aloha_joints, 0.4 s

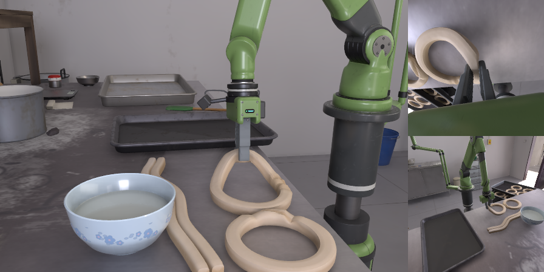R joints -52 36 131 28 17 -29, 163 265 843, -10 10 -99, 70 -70 -14, 14. Camera -218 926 1131, 56 -77 -29, -81 -59 1
[-0.915, 0.621, 2.281, 0.490, 0.301, -0.499, 0.13]

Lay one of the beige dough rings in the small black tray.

[-0.740, 0.495, 2.291, 0.767, 0.662, -1.054, 0.11]
